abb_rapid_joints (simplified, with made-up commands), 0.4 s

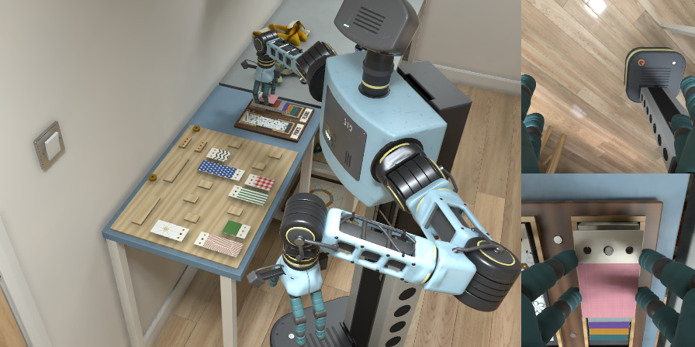R joints -36 38 73 60 45 -86 57, 25 -722 53, 1 -1 -100, -66 -76 0, 45, tips 19 -30 130, 19 31 131, -19 31 131, -19 -31 131. L joints 151 79 -131 113 107 -105 122, 383 369 397, 0 0 -100, 0 -100 0, 112, tips 19 66 131, 19 -66 131, -19 -66 131, -19 66 131. Torso joints 790. Base. Camera 676 936 1288, -27 -69 -67, -94 35 2
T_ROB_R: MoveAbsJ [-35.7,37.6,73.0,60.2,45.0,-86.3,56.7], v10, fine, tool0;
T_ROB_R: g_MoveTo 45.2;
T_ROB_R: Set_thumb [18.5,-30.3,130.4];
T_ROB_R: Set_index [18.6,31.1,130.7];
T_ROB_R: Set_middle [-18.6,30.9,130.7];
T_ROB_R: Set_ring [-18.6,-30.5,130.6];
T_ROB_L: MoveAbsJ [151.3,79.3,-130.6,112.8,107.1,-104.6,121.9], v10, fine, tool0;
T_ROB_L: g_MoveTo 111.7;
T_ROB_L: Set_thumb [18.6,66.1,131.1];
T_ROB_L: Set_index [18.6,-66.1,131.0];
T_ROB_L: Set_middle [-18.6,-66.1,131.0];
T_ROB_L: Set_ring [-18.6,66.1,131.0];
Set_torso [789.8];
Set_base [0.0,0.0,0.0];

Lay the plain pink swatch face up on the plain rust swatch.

T_ROB_R: MoveAbsJ [-34.4,37.7,71.7,57.5,44.6,-84.0,55.8], v40, fine, tool0;
T_ROB_R: g_MoveTo 30.3;
T_ROB_R: Set_thumb [18.5,-24.3,128.9];
T_ROB_R: Set_index [18.6,21.1,128.7];
T_ROB_R: Set_middle [-18.6,20.9,128.7];
T_ROB_R: Set_ring [-18.6,-20.5,128.6];
Set_base [0.0,0.1,0.0];
